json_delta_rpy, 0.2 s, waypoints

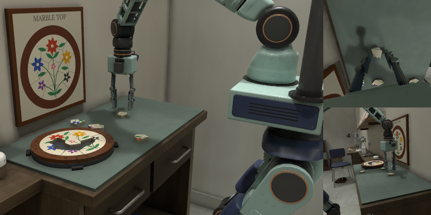R 570 -89 63, 0 0 -100, -98 -21 0, 50. Base. Camera -116 1009 468, 41 -86 -31, -90 -44 4

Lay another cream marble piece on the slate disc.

{"arm": {"position": {"x": -0.8, "y": -0.6, "z": -6.0}, "rotation": {"roll": -0.4, "pitch": -0.3, "yaw": 0.5}}}
